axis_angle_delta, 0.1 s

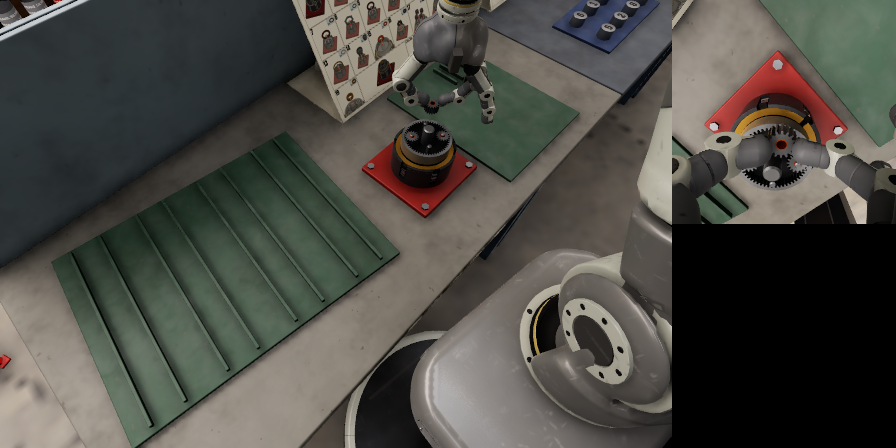R 488 -207 140, 1 -1 -100, -61 -79 0, 15, tips 0 -22 158, 30 99 175, 0 17 160, -30 95 176. Base. Camera 137 269 670, 41 -29 -86, -60 -80 -2

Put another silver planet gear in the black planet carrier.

position: -0.8 1.6 -0.7; rotation: 0.25 0.37 0.89 1.1; gripper: 0.1; thumb: 0.0 1.0 -0.5; index: 0.0 0.0 0.0; middle: 0.0 -1.5 -0.8; ring: 0.0 0.0 0.0
base: 0.0 0.0 0.0
